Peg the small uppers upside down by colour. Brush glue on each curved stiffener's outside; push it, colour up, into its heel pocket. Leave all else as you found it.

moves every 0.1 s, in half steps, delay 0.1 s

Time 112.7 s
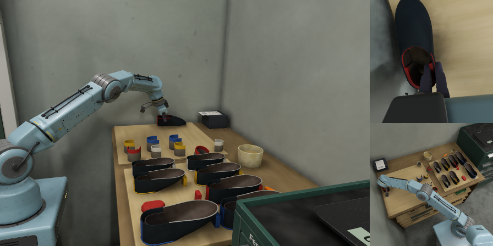C516 R476587575530594518529509405007e423533494

R484500457500502500500
R487510467
R493514480
R498510490
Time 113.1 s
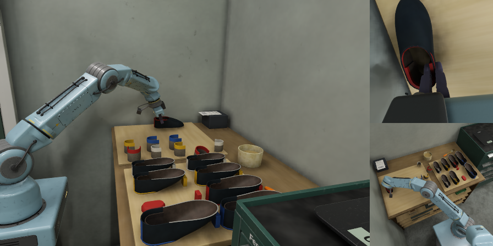C516 R472588567530594518528509404007e423521486

R498508498
hold
hold
R500502500500500500515
R500500500
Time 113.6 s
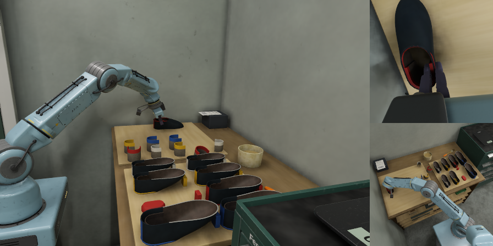C516 R472589567530594517528509404007e423521486

hold
hold
hold
R500498502
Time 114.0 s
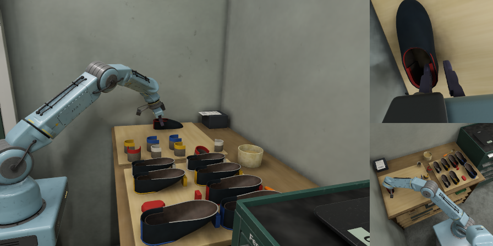C516 R472589567530594517528509404022e423521486

R500496504
hold
hold
hold
R498482504
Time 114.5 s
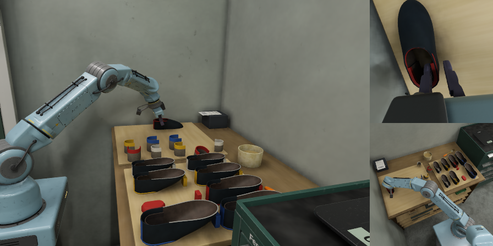C516 R472588567530594517528509404022e422522486

R496462508
R496446506
R500446500500500498540
R502466496496496490540
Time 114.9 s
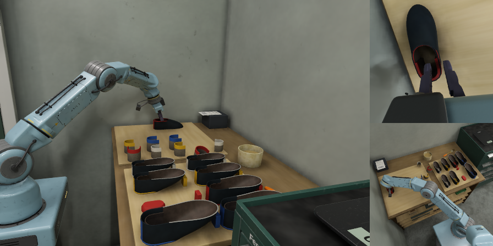C516 R472581568530594517528509404022e421520487

R502490494489488480540
R500498494481470471536
R502496492472454465500
R502494494464438465500
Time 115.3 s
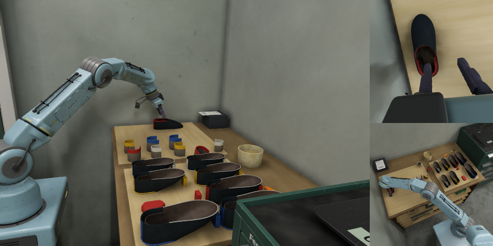C516 R472577567544589514543493410062e415516487

R500492496461428468500
R500492496457426470500
R498494496455428470500e495486488
R500498496451428470500
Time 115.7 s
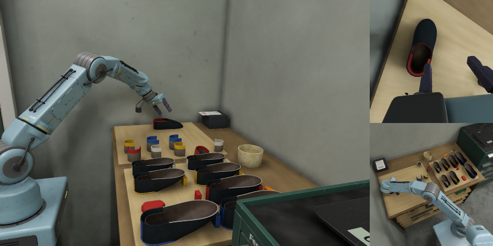C516 R472575566557581515575456451065e413512485

R500500496451430470500
R500500496449432470500
R500502494447436470500
R500506496443436470500
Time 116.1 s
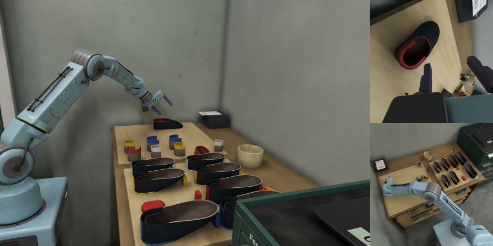C516 R472575565565573518574433507065e411510484

R498506498441436471500
R500508496439438473500
R498510496437440475500
R496512496437440477500
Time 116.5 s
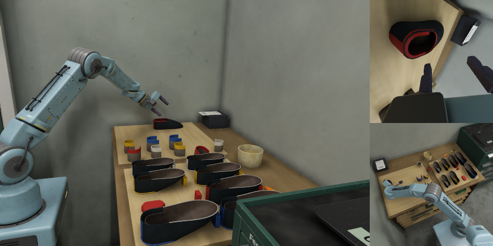C516 R472577564572566520540437567065e409509484

R498512494435440479500
R500512494437444481500
R498512496441448485500
R496508496455460488500
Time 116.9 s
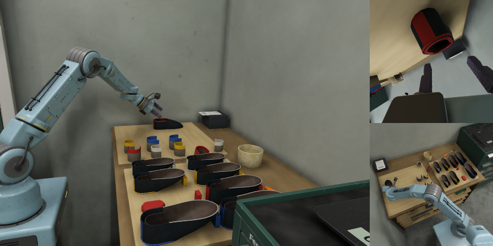C516 R471579563574564521494475597065e408509484

R498506498472474491500
R500502500486486497500
hold
hold
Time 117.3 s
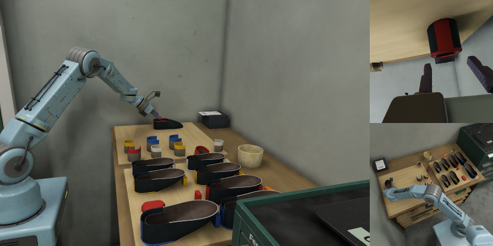C516 R471580563573564522471500596065e408508484

R498500500500502500500
R500500500
hold
hold
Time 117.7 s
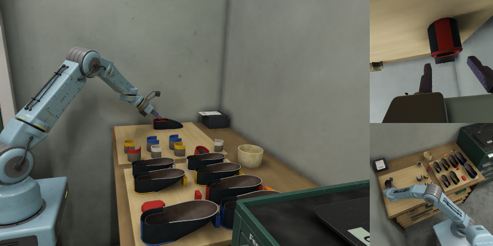C516 R471580563573564522472500596065e408509484

hold
R506528502500496500500
R514554505500490500500
R514558509500490500500
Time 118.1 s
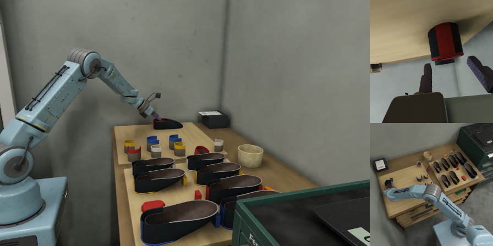C516 R471585563573564523470500595065e408509485

R506542508500494500500e519522513
R500524506
R502508502
hold
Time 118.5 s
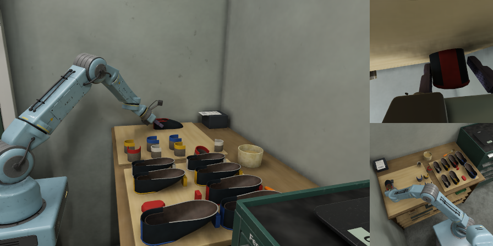C516 R473592564572564526466500594065e412514487

R500500500500500500487
hold
hold
hold
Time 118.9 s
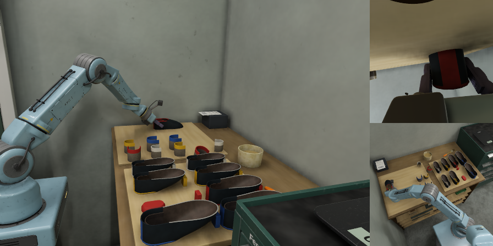C516 R473592564572564526466500594054e412514487

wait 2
R500484500
R498466498502502500500
R496446490512510503500
R493440482522520507500
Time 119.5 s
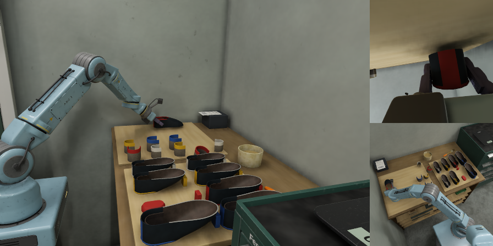C516 R473587564572564526467498595054e411511485

R491442468537534512500
R486452459549546518500
R484458453557552520500
R480464451561556519500
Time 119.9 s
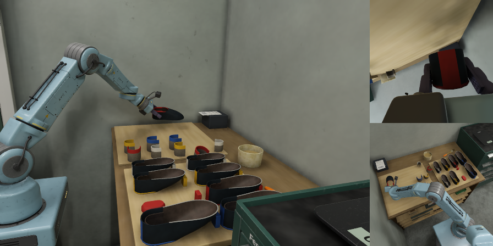C516 R470575557572564525497467594054e406501476

R482470455561556521500
R484472455563558521500
R486474459561556519500
R484474461561556519500
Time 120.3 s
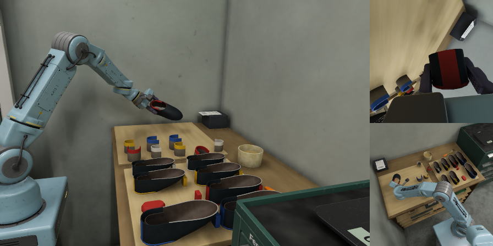C516 R466569547573564524540432562054e402494468

R486474463563558519500
R488472464563558519500
R492468464563556519500
R492466462563556519500
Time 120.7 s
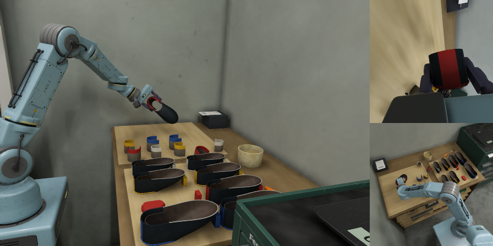C516 R464562539573564523565424503054e397489460

R494466462563558519500
R496468464561558519500
R500472462561556519500
R502478458563556517500
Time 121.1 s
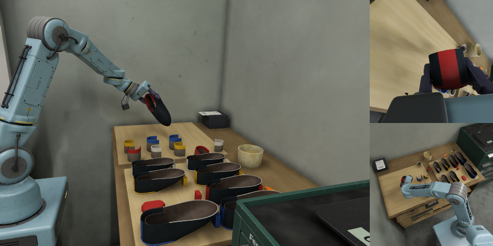C516 R463555530573564522563448442054e392485453

R504482458561556515500
R504490462557552516500
R505516470545542514500
R501542478530528511500
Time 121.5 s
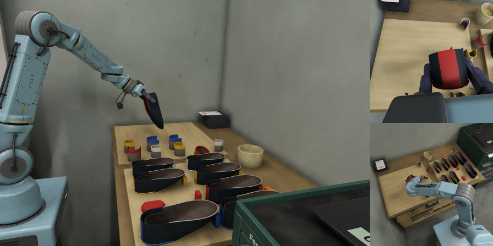C516 R463552522574564521536489407054e389483448

R491564486515516511500
R475574487503506516500
R455574488493500526500
R443572484490500536500
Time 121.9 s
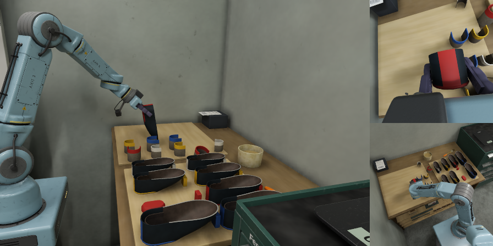C516 R461564519570569519526500404054e391484450

R447572484486500547497e534510499
R453570486484500553500e552516500
R461562488484500557500
R468560493485500561500
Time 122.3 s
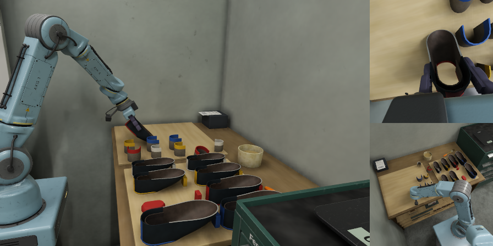C516 R448581515541591510526499403054e401487450

R476550495486498555500
R484540499490498544500
R494538500495498532500
R496528500497498520500
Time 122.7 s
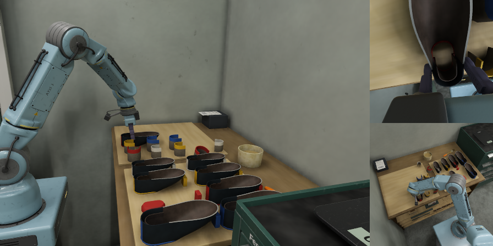C516 R444589514506600501526500403055e414493452

R500510500
R502486500498500504500
R502456500
R500432500
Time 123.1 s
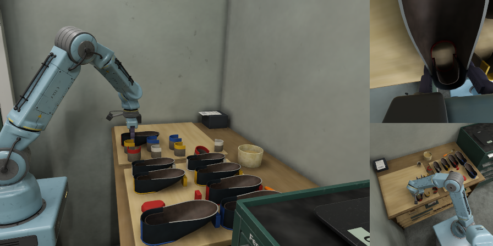C516 R444589514500600500526500403054e414493451

R498428500
R500436500
R505460488
R511486470
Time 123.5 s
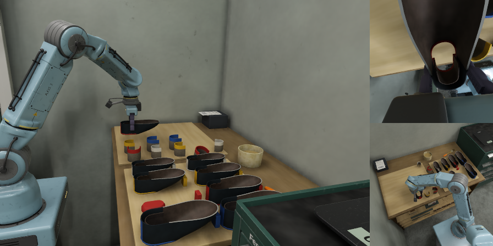C516 R444574514500600500526500404054e408489447

R518498443
R525500419e486484453
R530500399
R531502393
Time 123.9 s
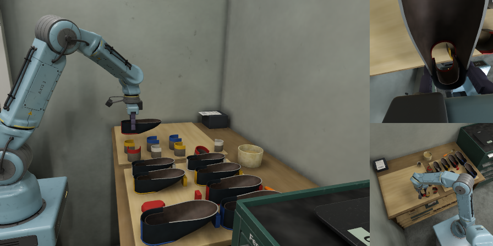C516 R448574499500600500526500404054e405486438

R531500391
R533500390500498500500
R533500388
R533500390
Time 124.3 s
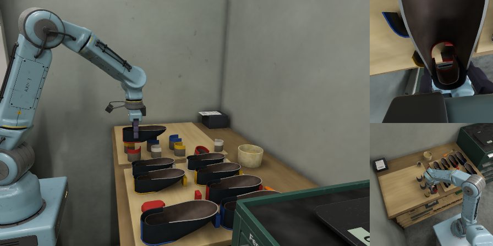C516 R455574475500600500527500404054e399483429

R533500392
R533500390500500502500
R533500390
R533500390
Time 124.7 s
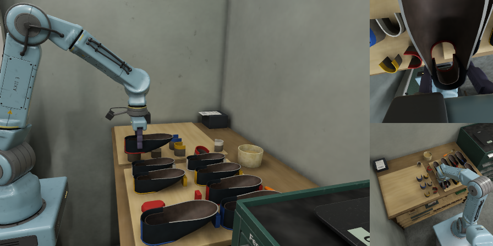C516 R462574453500600501527501404054e397482424

R533500390
R533500390e512506463
R533500390500498500500
R535498390
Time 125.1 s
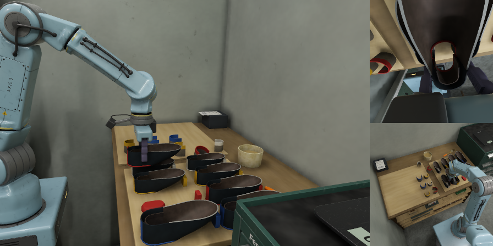C516 R469574429500600500527501404054e399483417

R533500390
R531502393
R530506405
R525510423
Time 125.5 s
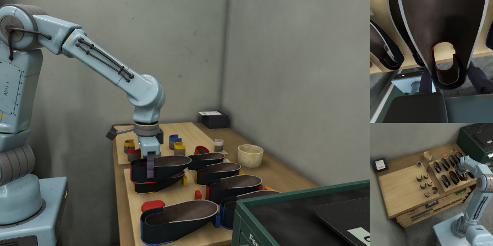C516 R477574402500600501528501404054e405486406

R518510445
R511510468
R503506486
R502502496
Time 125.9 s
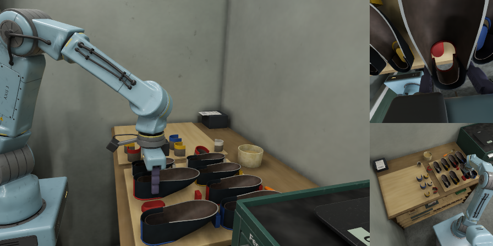C516 R481576392500600500528500404054e408488402

hold
hold
hold
R505506518500500498500
R507512530
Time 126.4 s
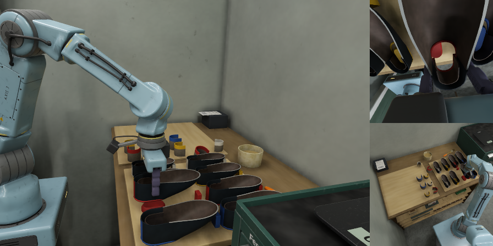C516 R481576392500600500528500404054e409488403

R505520524500500498500
R502526508
R500532502
R500534500
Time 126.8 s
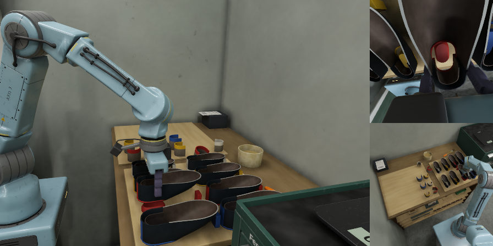C516 R482580396501600500528500404054e410489403

R500534498
R502530500
R500522500
R498516500
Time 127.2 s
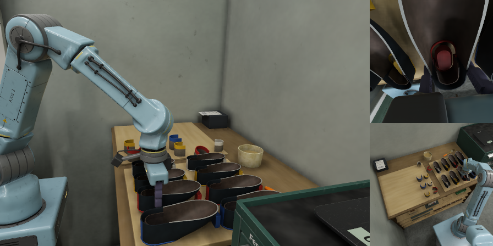C516 R482588396501600500528500404054e414491402

hold
hold
R500500500500500500500
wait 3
R500500500500500500514
hold
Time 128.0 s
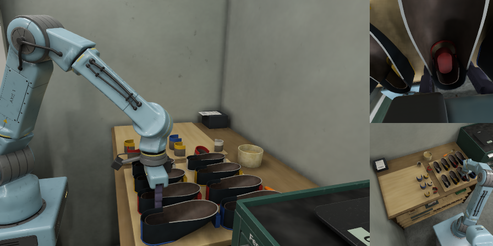C516 R482589396502600500528499404054e414491402

hold
hold
hold
R498502502
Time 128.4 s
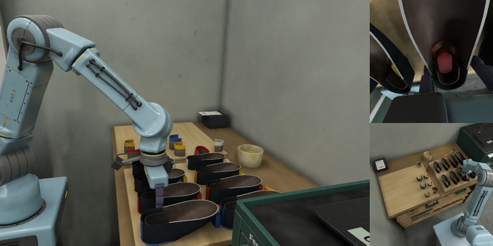C516 R482589396502600500528499404068e414491402

R498504506
R498504506
hold
hold
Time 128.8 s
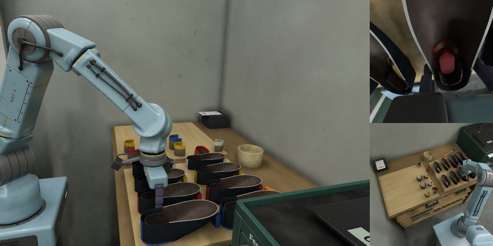C516 R482590397502600500528499404068e414491402

hold
R500494500e502494500
R500482500e502482500
R500468500e502468500
R500456500e500460500
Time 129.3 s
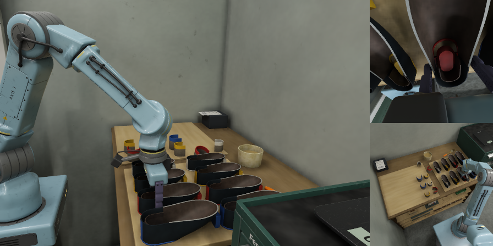C516 R482586397502600500528499404068e414487402

R500446500e496456500
R500450500e496456500
R500458500e500458500
R500458500e502460500
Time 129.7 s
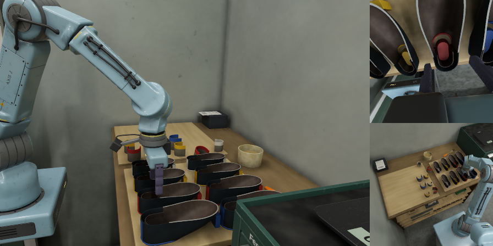C516 R482576397502600500528499404068e413480403

R500458500e502460500
R500460500e502460500
R500462500e502460500
R500462500e502460500
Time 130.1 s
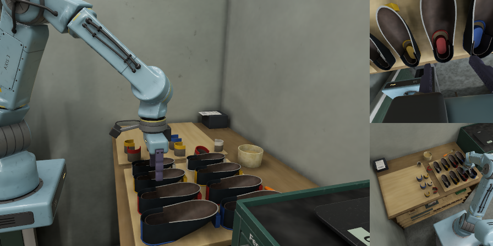C516 R482566397502600500528499404068e413468403

R500460500e502460500
R500468500e506462498
R500482500e508474498
hold
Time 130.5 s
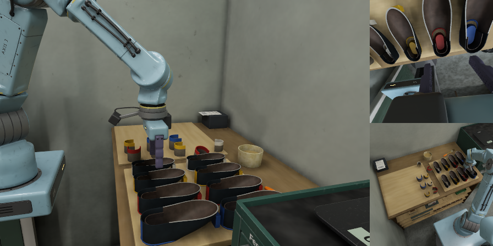C516 R482559397502600500528499404068e414462402

hold
hold
hold
hold
R493502514500496500491
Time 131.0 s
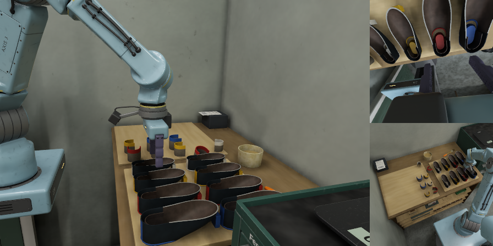C516 R482559397502600500528499404068e414460402

R481508535500488502500
R469516563500472502500
R460522584500456500500
R452524598500444500500
